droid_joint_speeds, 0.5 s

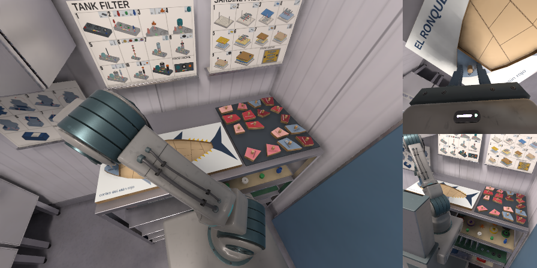R joints -59 38 -19 93 15 51 79, 444 396 41, 0 0 -100, -70 -71 0, 33. Torso joints 531. Base. Head -17 49. Camera -2 128 640, 63 -19 -75, -29 -96 0

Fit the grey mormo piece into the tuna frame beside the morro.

[-0.01, -0.07, -0.02, -0.01, -0.03, 0.08, 0.01, 0.70, 0.000, 0.000, 0.000, 0.000, 0.00, 0.00]
